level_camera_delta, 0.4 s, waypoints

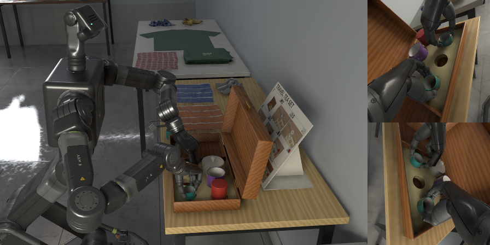R 11 821 1097, 11 99 -8, 59 0 81, 39, tips 15 21 124, 24 74 125, 7 75 125, -10 43 56, -22 41 51. L 1 822 1259, 0 100 0, -75 0 66, 39, tips 14 -20 124, 23 -74 125, 6 -73 125, -10 -43 56, -22 -42 51. Base. Camera 870, 0 45 89, 100 1 0

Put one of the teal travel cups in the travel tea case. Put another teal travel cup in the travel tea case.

R500500500499500500507t500496500i500505500m500505500r500499500l501500500 L500500500500500500507t500504500i500497500m500495500r500501500l500500500 B500500500
